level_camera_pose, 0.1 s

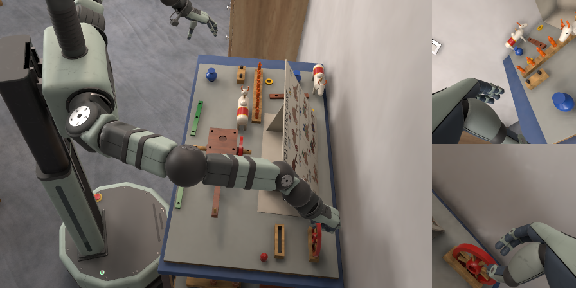R 304 1037 544, 0 100 0, 100 0 -10, 24, tips 12 21 104, 20 57 105, 5 58 105, -9 34 56. L -37 987 1310, 8 100 1, -99 8 -15, 81, tips 13 10 103, 18 -89 104, 3 -90 105, -11 -90 102. Base. Camera 1171, 1 78 62, 100 -2 0
R576759386500600500600500490024t500500500i500500500m500500500r500500500 L491747578508600501401508485081t500500500i500500500m500500500r500500500 B500500500

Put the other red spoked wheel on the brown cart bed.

R576762386500600500600500490024
